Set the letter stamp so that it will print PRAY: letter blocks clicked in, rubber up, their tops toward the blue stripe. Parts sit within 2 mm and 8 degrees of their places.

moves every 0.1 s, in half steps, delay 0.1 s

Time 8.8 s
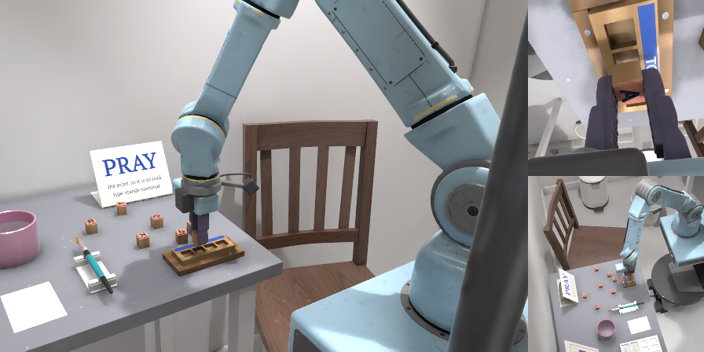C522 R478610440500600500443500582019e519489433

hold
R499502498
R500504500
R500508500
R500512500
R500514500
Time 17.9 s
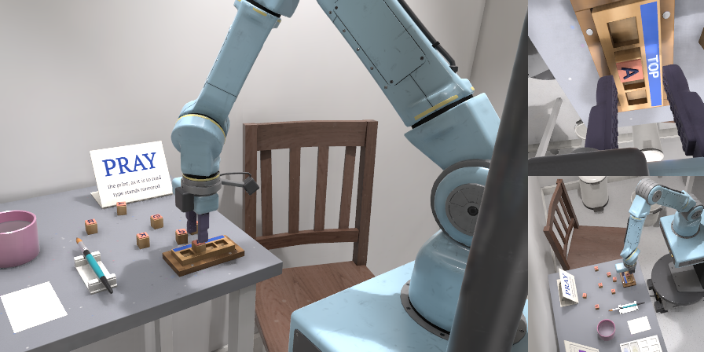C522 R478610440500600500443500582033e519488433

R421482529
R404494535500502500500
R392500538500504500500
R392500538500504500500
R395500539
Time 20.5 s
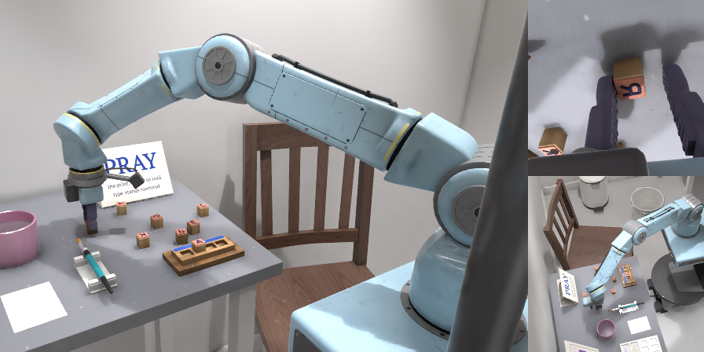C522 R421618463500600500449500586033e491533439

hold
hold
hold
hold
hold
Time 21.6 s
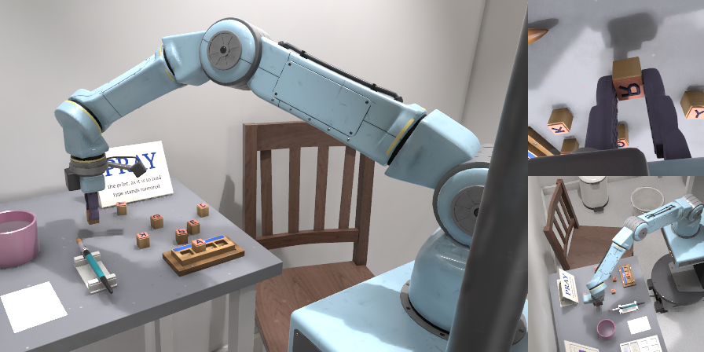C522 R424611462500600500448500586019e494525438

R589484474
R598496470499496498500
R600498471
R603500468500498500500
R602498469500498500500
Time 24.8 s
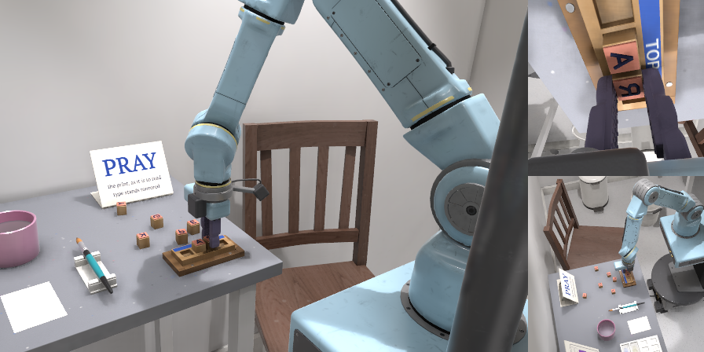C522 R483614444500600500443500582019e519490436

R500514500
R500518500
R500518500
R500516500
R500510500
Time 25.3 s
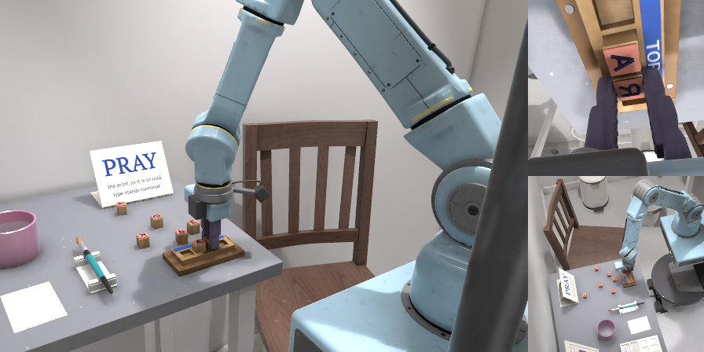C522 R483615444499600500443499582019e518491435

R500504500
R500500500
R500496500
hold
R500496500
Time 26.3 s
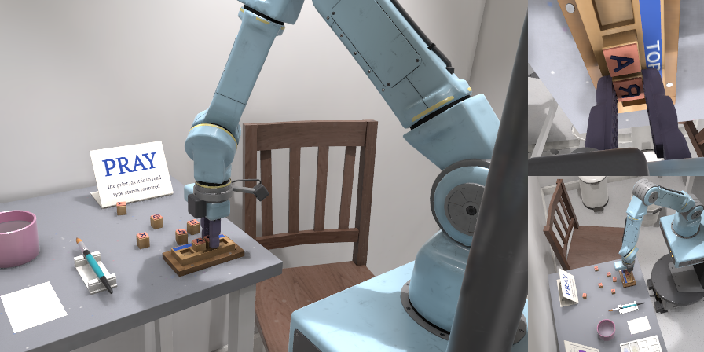C522 R483615444500600500443500582019e519491436

hold
hold
R500502500497500499514
hold
R500502500500500500500
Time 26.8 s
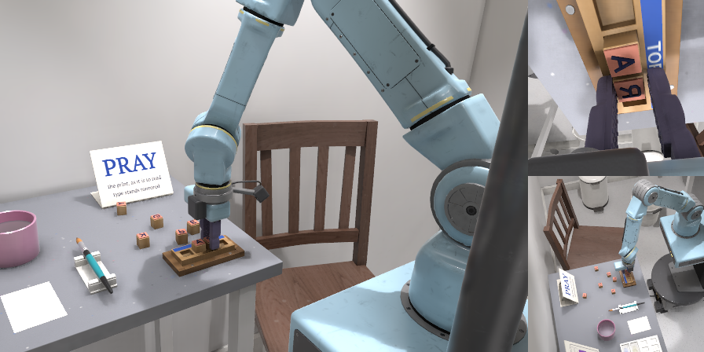C522 R483615444500600499443501582027e519491436

R500500500
hold
hold
hold
R501490497
R503478497
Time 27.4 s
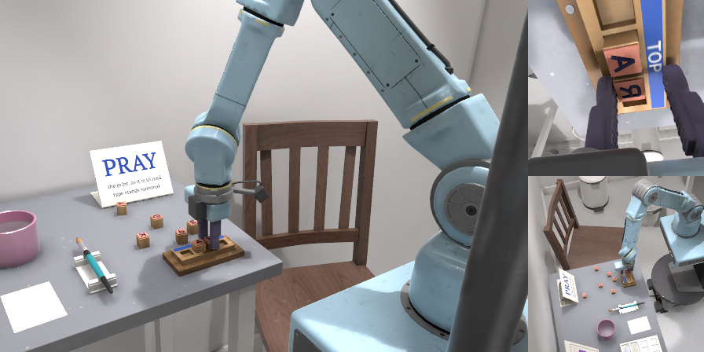C522 R483615444500600499443500582033e519491436

R501472497
R494472502500504500500
R476470516500522500500
R457470532500542500500
R434480550499562498500
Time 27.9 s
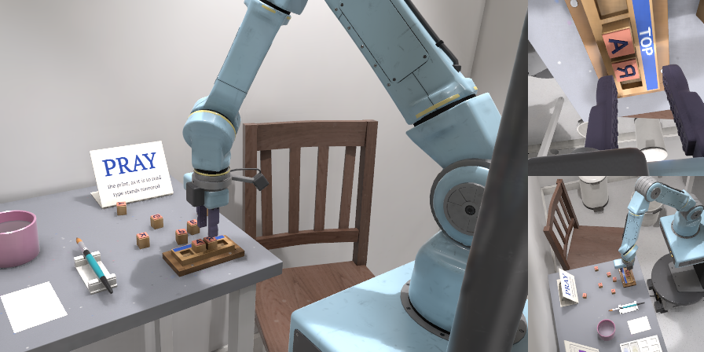C522 R481608445500600500449500586033e522487435

R416492561499576498500
R409500564500580500500
R409500564500582500500
R411500563500582500500
R409502564500584500500
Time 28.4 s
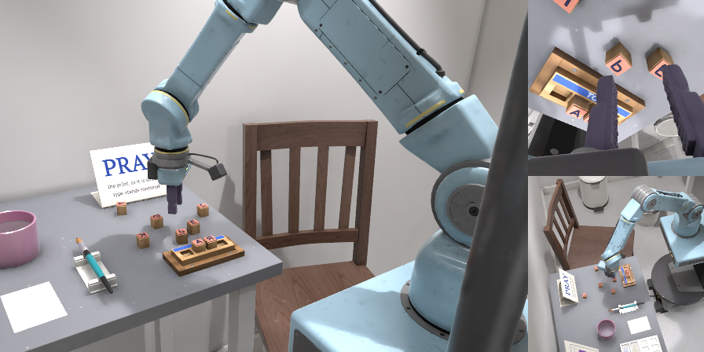C522 R460605460500600499514501599033e512496436

R411502563502582499500
R415502561502578499500
R424508553501568502500
R434514550501560502500
R440518545500554500500
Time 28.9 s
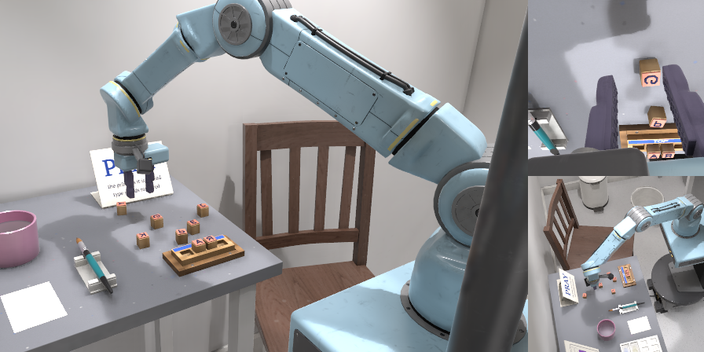C522 R439606475501600500573500568033e497517437

R448518538500546500500
R459518531503538501500
R475512518501522502500
hold
hold
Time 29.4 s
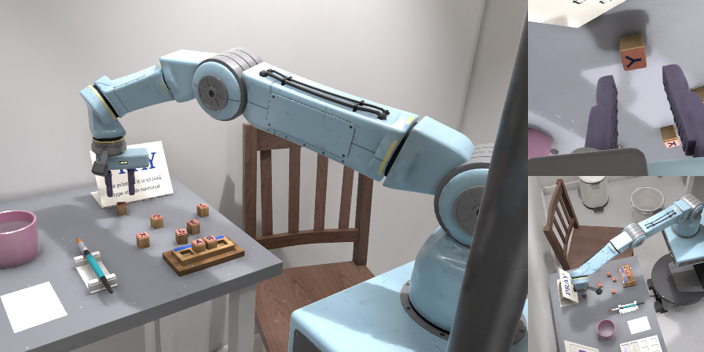C522 R425611485500600500595500530033e490539440

hold
R504514500
R507526502
R507530502
R504528500
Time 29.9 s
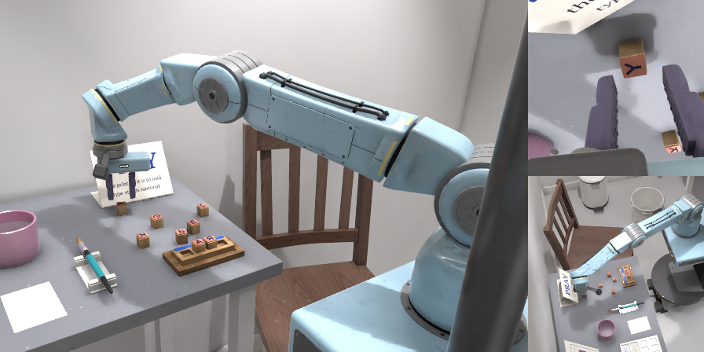C522 R426612486500600500595500530033e490540440

R503522501
R503514501
R501506502
hold
hold
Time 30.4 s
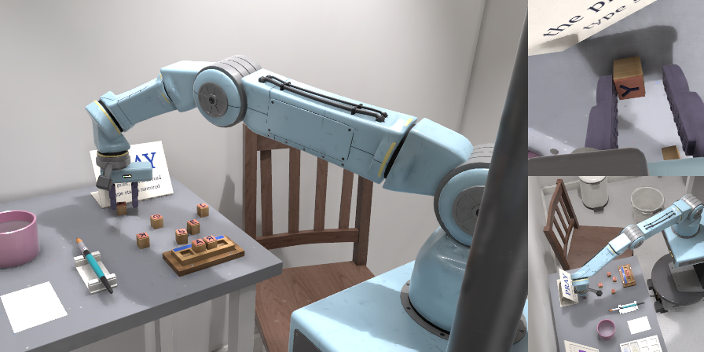C522 R427618486500600500595500530033e490542441

hold
R499498498502500499467
hold
R500500500
hold
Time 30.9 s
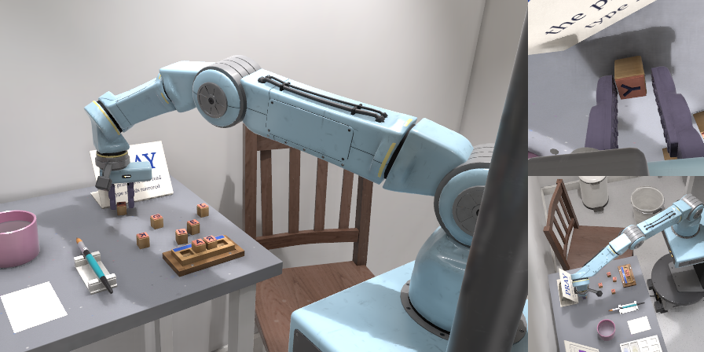C522 R427618486500600501595500530019e490542441

R500498500
R500482500
R503464497500502500500
R519448482500514500500
R535444463500528500500
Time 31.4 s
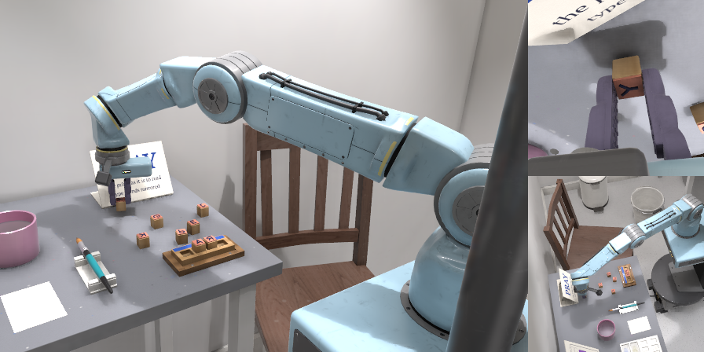C522 R427614486500600501596500529019e490539440

R549458449500540500500
R556482441499546498500
R563494437497550499500
R569494430499556498500
R575498423499564498500
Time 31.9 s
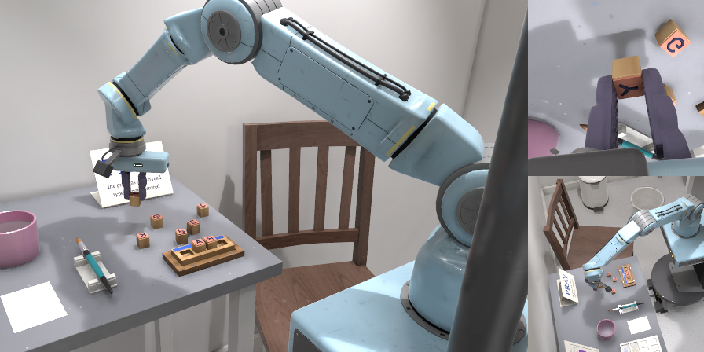C522 R440606472500600500600500492019e495512429

R583500416500570500500
R588500412500572500500
R586504413499568498500
R580512419499566498500
R558514441499550498500
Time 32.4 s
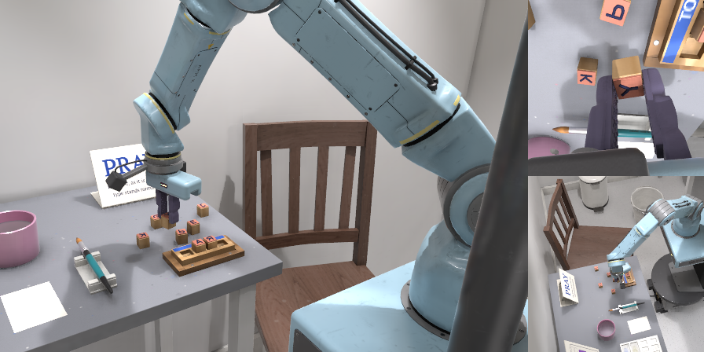C522 R462606450499600501576501435019e501494410

R534512465499528498500
R514508486497512499500
hold
R502500499500500500500
hold
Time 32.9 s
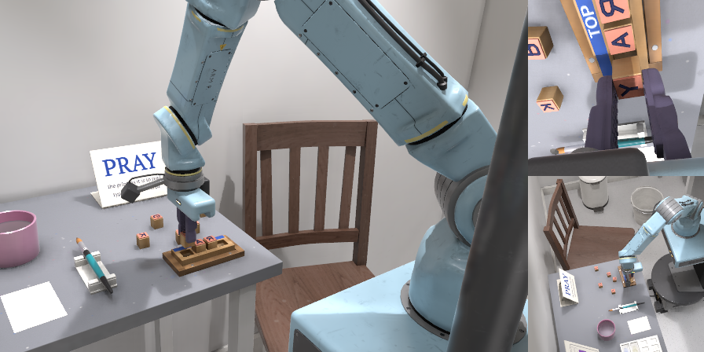C522 R471608441500600500557500418019e503491404

R500500500
hold
R498504501
R497510499500498500500
R497514499
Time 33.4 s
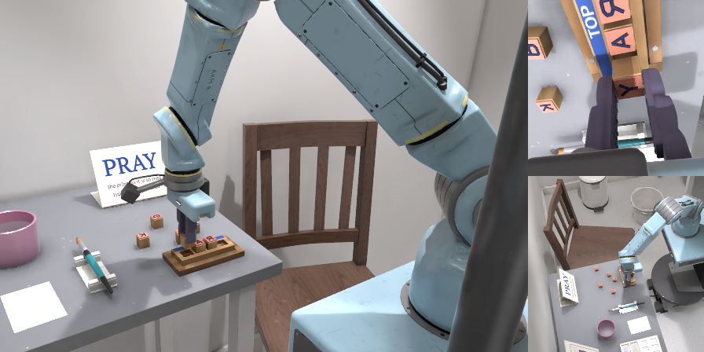C522 R470609441500600500557500418019e503492404

R500514500
R500512500
R500510500
R500508500
R500506500
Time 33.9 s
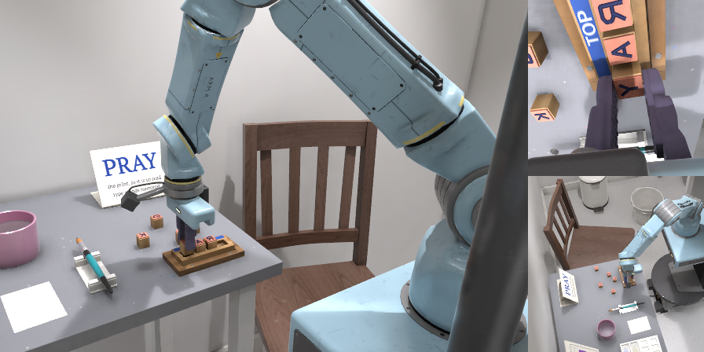C522 R470612441500600500558500418019e501494405

R500506500
R500506500
R500506500
R500506500
hold
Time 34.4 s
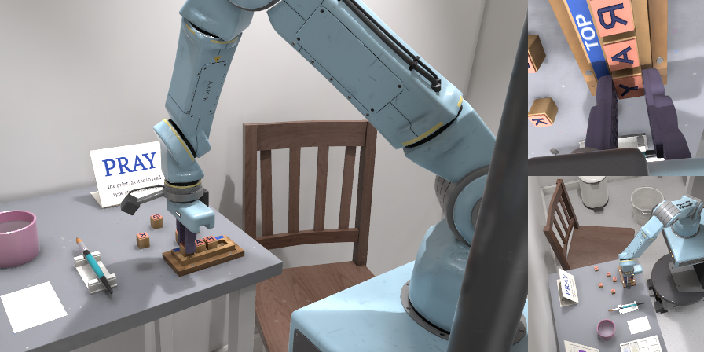C522 R470614441500600500558500418019e500495406

hold
hold
R500506500
R500512500
R500514500
R500518500
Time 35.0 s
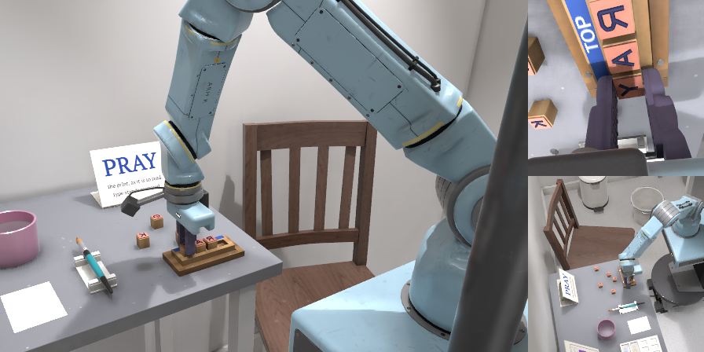C522 R470614441500600500558500418019e500495406

R500518500
R500516500
R500510500
R500504500
R500500500
R500496500
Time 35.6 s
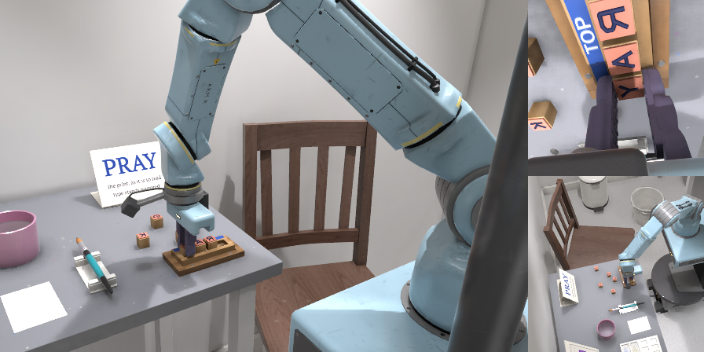C522 R470615441500600500558500418019e500495406

hold
R500496500
hold
hold
R500502500
R500506500
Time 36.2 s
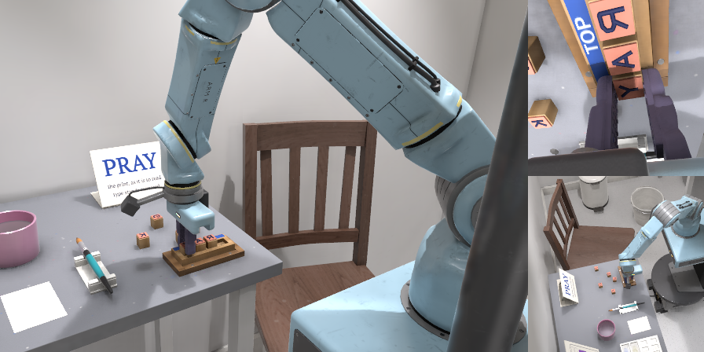C522 R470614441500600500558500418019e500495406

hold
hold
R500502500502500499510
hold
hold
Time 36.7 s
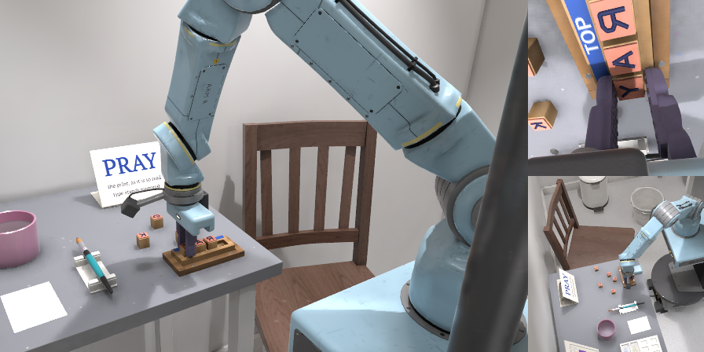C522 R470615441500600501558500418025e500495406

hold
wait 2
R499490503
R497478503
R499472503
R498474507500502500500
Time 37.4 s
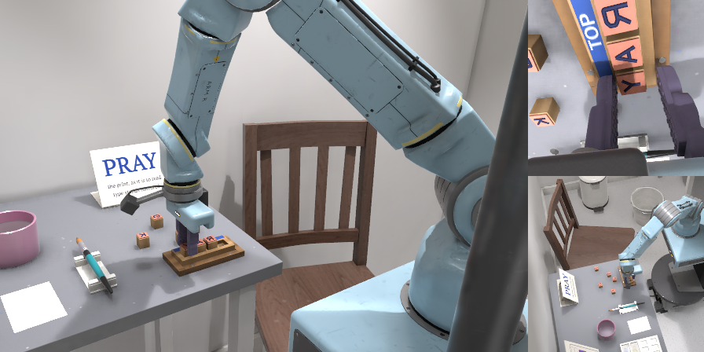C522 R470613441500600501557500418029e500494405

R494470524498508501500
R488472546500514500500
R483492571500520500500
R478516580500524500500
R484524569500520500500
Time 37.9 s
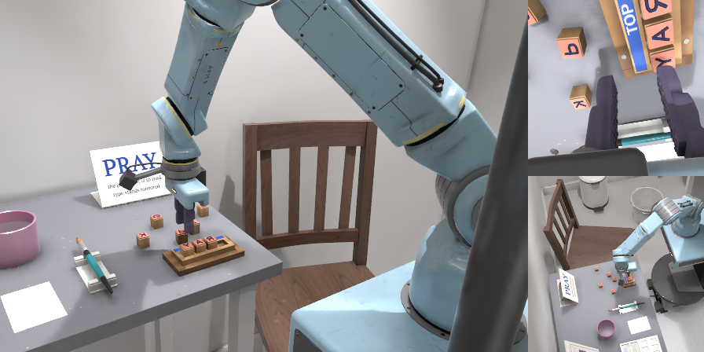C522 R468607450500600500549500413029e501494408

R489520547500514500500
R494512524501508502500
hold
R500500500500500500500
hold
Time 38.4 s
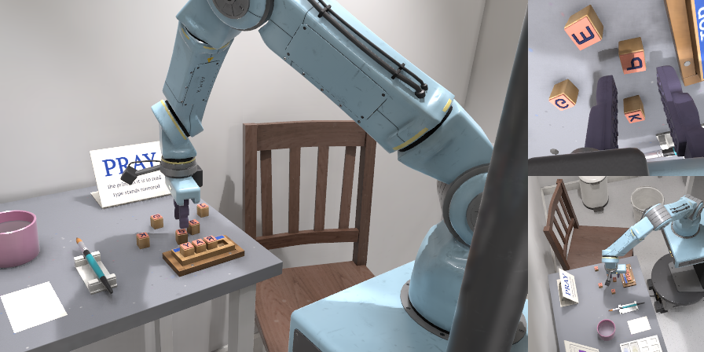C522 R465611461500600500539500408029e497501414

R500500500
R499502498
R499512498
R499524498500498500500
R500530500
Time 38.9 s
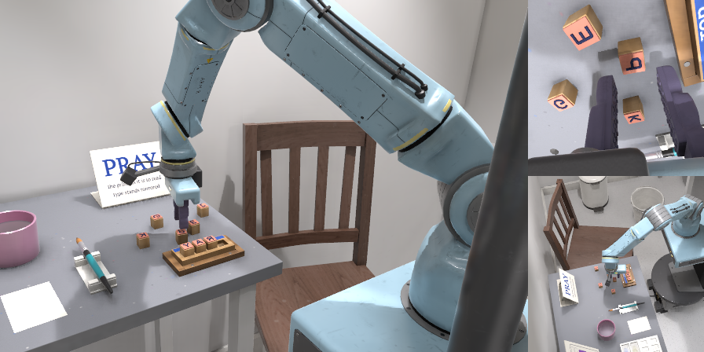C522 R465612461500600500539500408029e497501414

R499528498
R501520497
R502514499
R502508499
hold
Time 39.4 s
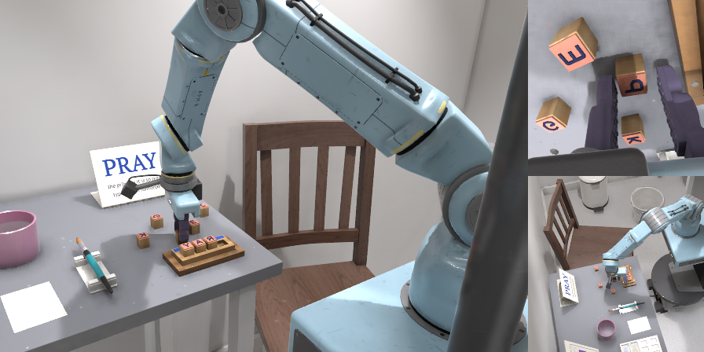C522 R465618461500600500540500408029e495505416

hold
hold
R500500500501500502471
hold
hold
hold
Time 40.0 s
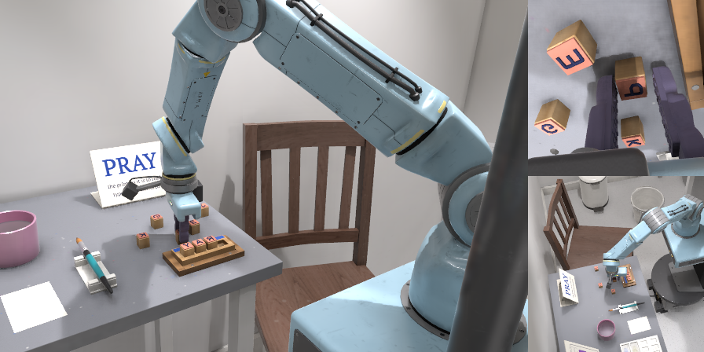C522 R465618461499600501540501408021e495505416

hold
hold
R500496500
R500482500
R500464500500496500500
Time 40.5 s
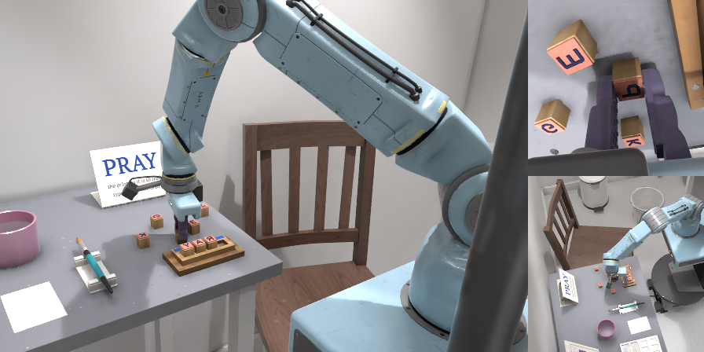C522 R465618461499600501540501408019e495505416

R505448496500478500500
R512442493499456498500
R518458491499428498500
R523480487500408500500
R525494486500398500500
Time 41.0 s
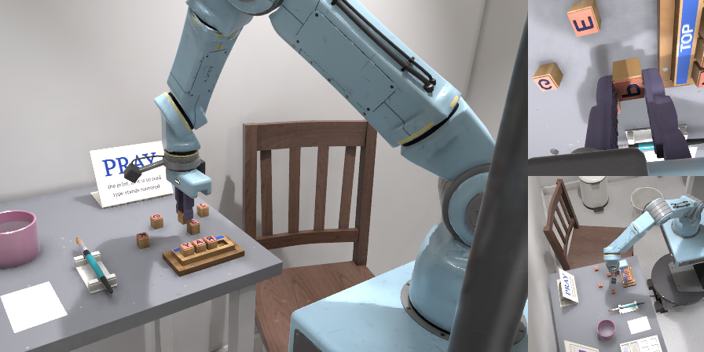C522 R467606459500600500567500425019e502495415

R525498486500398500500
R524500484500396500500
R525500486500398500500
R525500486500398500500
R525500486500398500500
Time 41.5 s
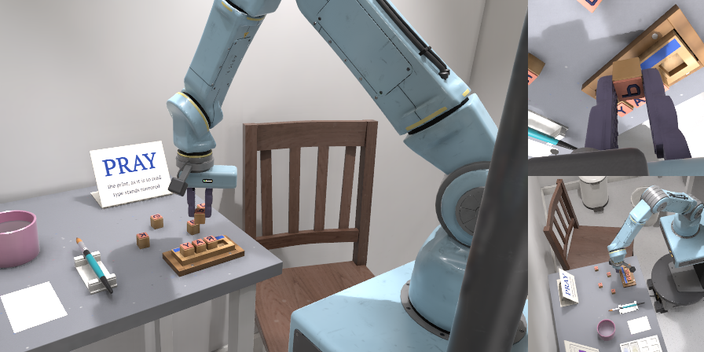C522 R474605455499600500599501513019e512489424

R524500484500398500500
R524500484500398500500
R525500486500396500500
R525500488500398500500
R525500486501398502500
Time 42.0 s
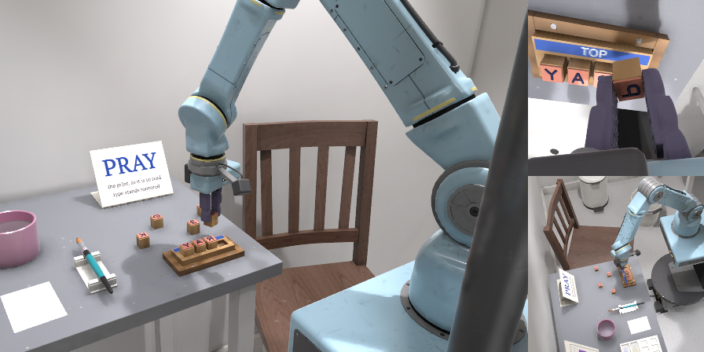C522 R480606451500600499545501589019e521486431

R525502486501398502500
R525506486500402500500
R521512488500410500500
R515514490500438500500
R509510494500466500500
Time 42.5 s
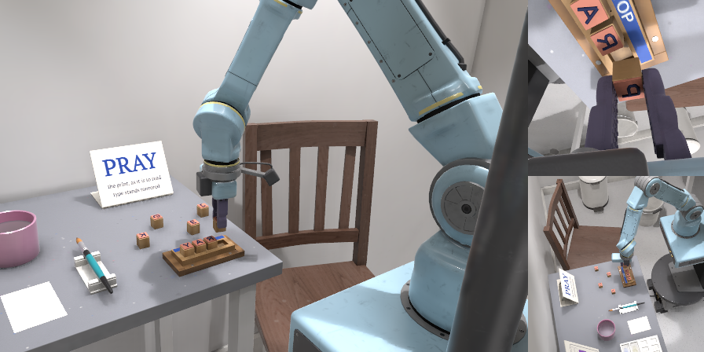C522 R487607448500600500456500590019e527485437

R504506499500486500500
hold
R500500500500500500500
hold
hold
R498506501
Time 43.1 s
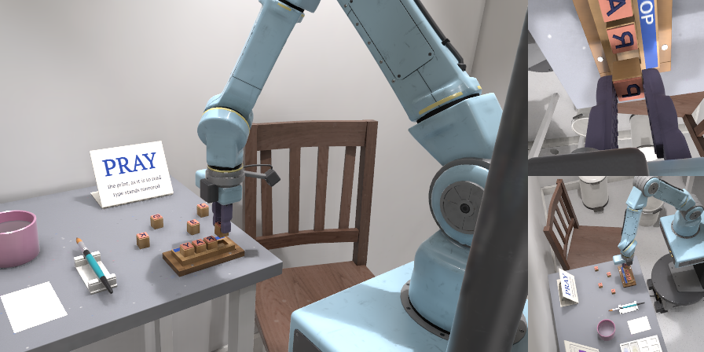C522 R488608447500600500443500582019e527486439

R499512503
R501516502
R500514500
R499512498
R500510500
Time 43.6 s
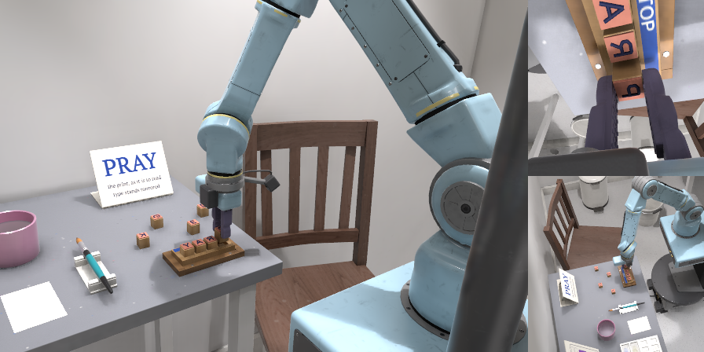C522 R488612447500600500443500582019e525488439

R500508500
R500506500
R500504500
R500504500
R500506500
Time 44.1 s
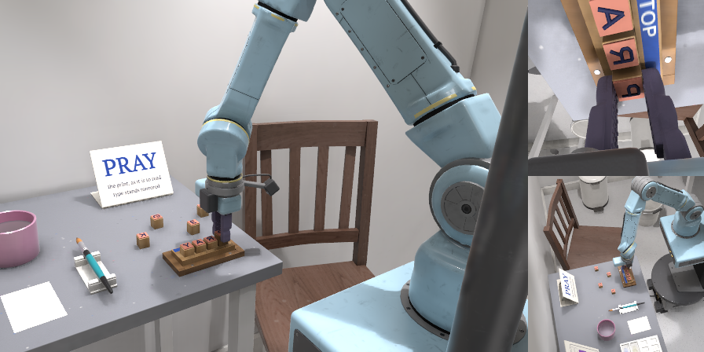C522 R488613447500600500443500582019e524489440

R500506500
R500504500
hold
hold
hold
R500506500
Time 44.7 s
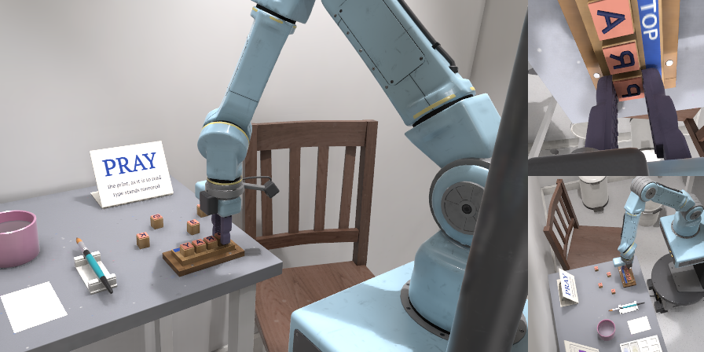C522 R488614447500600500443500582019e523490440

R500512500
R500514500
R500518500499500498500
hold
hold
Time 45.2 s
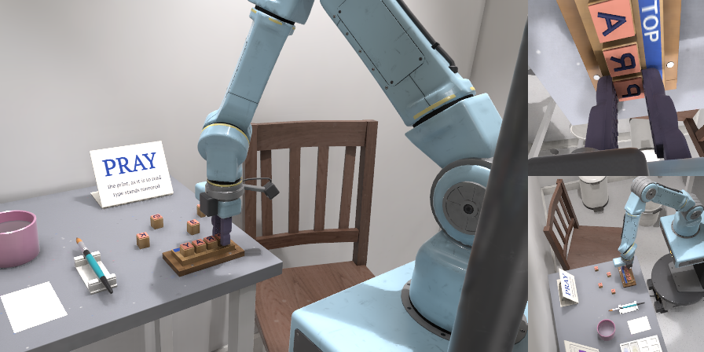C522 R488615447500600500443500582019e522490440

R500510500
R500504500
R500500500
R500496500
hold
hold
